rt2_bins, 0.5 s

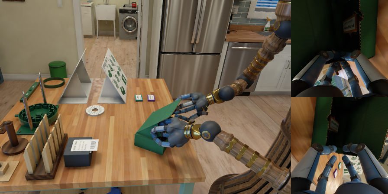R 588 -64 123, 88 8 -46, 39 -68 63, 34, tips 0 -26 179, 28 0 179, 0 27 179, -27 0 179. L 681 138 114, 76 -44 -48, -65 -44 -62, 4, tips 0 11 178, 10 0 177, -3 -13 178, -12 -1 177. Base. Camera 655 959 748, 9 -87 -48, -99 -13 5

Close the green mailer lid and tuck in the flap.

0 98 110 139 126 139 159 211 128 128 128 128 128 128 128 128 128 128 128 128 128 128 128 128 128 128 255 128 128 128 128 128 128 128 128 128 128 128 128 128 128 128
